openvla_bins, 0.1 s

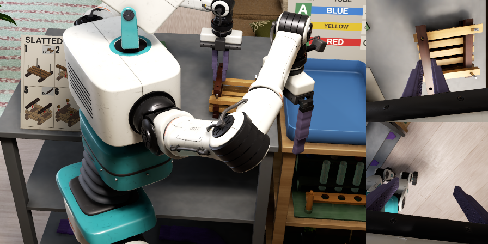R 221 19 1378, 0 80 60, 45 54 -71, 128. L 121 -152 2024, 0 80 60, 99 10 -12, 19. Base. Camera 2033, 0 -80 -60

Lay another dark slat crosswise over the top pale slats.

128 128 128 128 128 128 255 128 130 129 128 128 128 0 128 128 128
